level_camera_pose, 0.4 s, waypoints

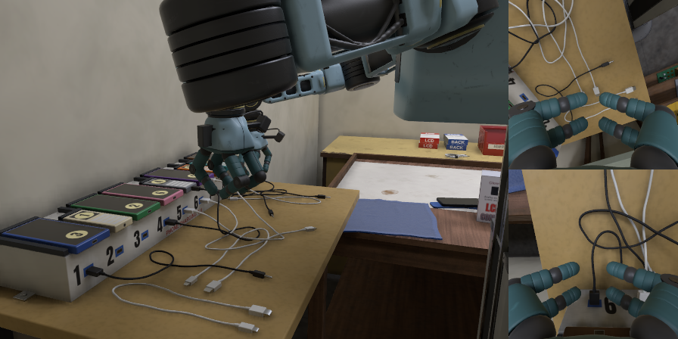R 4 312 1162, 9 100 0, -37 3 -93, 30, tips 19 -23 109, 19 23 109, -19 24 109, -19 -24 109. L -44 212 656, 0 100 0, 68 0 -73, 12, tips 19 14 109, 19 -14 109, -19 -14 109, -19 15 109. Base. Camera 1199, 0 24 97, 100 1 0
R501578540509600500463503407030t500500500i500500500m500500500r500500500 L489553414500600500568500427012t500500500i500500500m500500500r500500500 B500500500

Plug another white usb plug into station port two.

R510553530503600501463502407021t500505500i500495500m500495500r500505500 L489575413501600503588501452013m500499500
